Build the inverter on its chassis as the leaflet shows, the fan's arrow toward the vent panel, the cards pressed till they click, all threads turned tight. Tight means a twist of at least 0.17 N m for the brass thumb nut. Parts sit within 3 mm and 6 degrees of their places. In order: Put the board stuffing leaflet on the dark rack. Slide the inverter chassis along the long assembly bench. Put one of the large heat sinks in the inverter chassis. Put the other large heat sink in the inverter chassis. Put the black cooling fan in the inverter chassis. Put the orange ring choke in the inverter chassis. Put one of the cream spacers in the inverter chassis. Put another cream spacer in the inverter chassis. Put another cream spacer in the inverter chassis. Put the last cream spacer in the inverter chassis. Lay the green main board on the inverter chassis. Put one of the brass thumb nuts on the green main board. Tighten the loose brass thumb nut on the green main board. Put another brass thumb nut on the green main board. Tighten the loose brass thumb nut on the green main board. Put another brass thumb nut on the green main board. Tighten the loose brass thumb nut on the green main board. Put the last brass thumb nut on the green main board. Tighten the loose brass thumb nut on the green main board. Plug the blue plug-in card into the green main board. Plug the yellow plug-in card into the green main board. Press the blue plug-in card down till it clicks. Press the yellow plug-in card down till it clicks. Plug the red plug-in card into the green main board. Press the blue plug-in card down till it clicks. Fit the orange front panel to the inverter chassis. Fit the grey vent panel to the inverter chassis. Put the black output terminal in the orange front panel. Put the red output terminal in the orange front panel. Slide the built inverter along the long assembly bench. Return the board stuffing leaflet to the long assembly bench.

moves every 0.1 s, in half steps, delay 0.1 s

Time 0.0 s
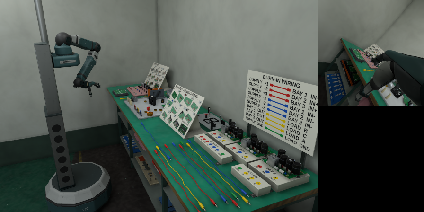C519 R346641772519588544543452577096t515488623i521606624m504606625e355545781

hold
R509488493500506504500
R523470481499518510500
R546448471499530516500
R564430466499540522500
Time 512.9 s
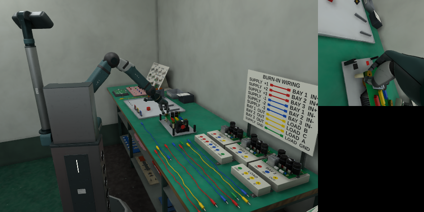C519 R506662671519597483567500574008t514531624i515563625m506544564e422551623

R504498496513526513500t504520493i504479492
R504498494513526513500t505521493i504478492
R502498494515526513500
R502498494515528511500t506521493
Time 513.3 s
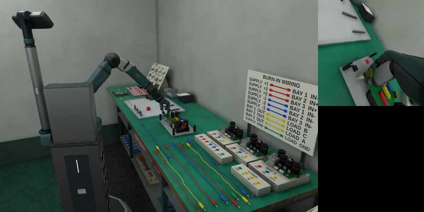C519 R506662670508599490578500562008t513531624i517563625m506545562e423552622

R502498494515528511500
R502498494517528511500
R503498492517528509500
R501498492518528507500t508521492i502479492
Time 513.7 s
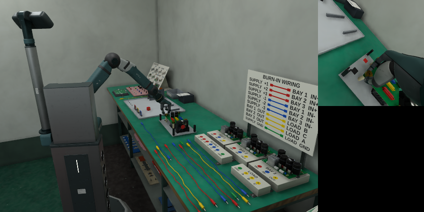C519 R506662670499600501589500545008t512531624i517563625m506545562e423552622

R500500494514522505500
hold
R500498494502504502500
hold
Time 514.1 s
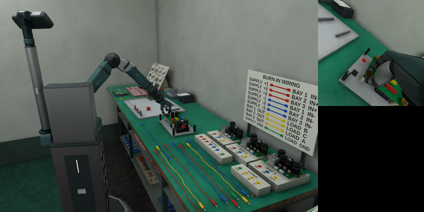C519 R506662670497599510594500534008t513531624i515563625m506545562e423552621

Rt508521493
R498500500
hold
hold
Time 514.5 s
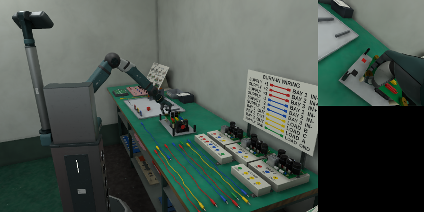C519 R506662670496599510594500534008t514531624i515563625m506545562e423552621

hold
R500498498t505513496i502487496
Rt501502500i500498500
Rt500498500i500502500
Rt500496500i500504500
Rt501494500i500506500m500500502
Rt501494500i500506500
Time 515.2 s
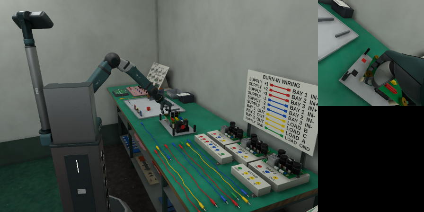C519 R506662670496599510594500534013t513528624i515566625m506545562e423552621

Rt501496500i500503500m500498507
R500500500m500498508
Rm500499508
Rm500500505
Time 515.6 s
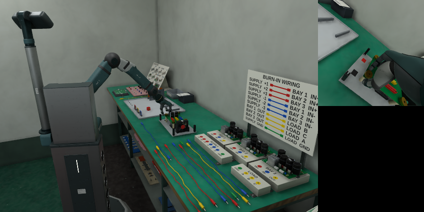C519 R506662670496599510594500534019t514523624i515571625m506543568e423552621

hold
Rm500500502
hold
R500498500496492498500
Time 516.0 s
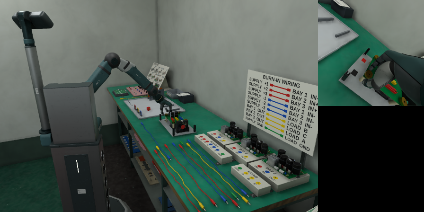C519 R506662670496599510594500534019t514523624i515571625m506543574e423552621

R498496502483474491500
R498494504473458486500
R496496504471452484500
R496500504473454480500
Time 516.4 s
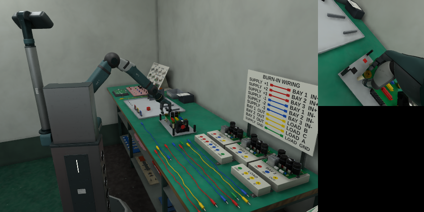C519 R506661670504600494583500557019t514523624i515571625m506543574e423551622

R494502506475454478500
R494502506476456476500
R494502504478458474500
R494502502481466477500
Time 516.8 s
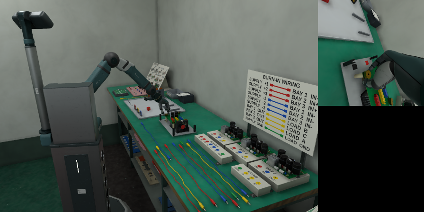C519 R506661670523596482563500578019t514523624i515571625m506543574e422551622

R496504502491482487500
R498506500
R500504500500500500500
hold
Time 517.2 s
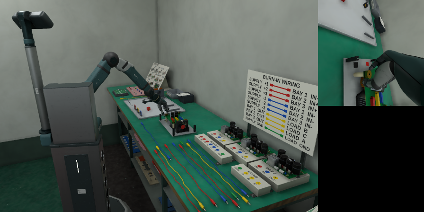C519 R506662670533592479554500584019t514523624i515571625m506543574e421551623

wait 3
R502498500
R504498502
hold
hold
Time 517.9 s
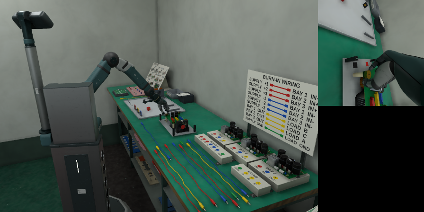C519 R506661671533592479554500584019t514523624i515571625m506543574e421551623

hold
Rt501504501i500495500
hold
Rt501504500i500495500
Rt500506500i500494500
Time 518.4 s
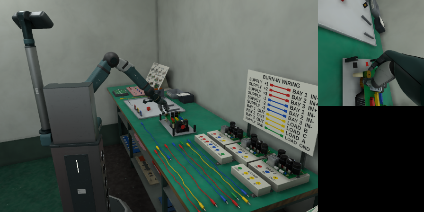C519 R506662671533592479554500584014t515526625i515567626m506543574e421551623

Rt500506500i500495500
Rt500500499i500494500
Rt501505498i501494498
Rt501514495i502487495m500500498
Rt502521494i503482493m500500497
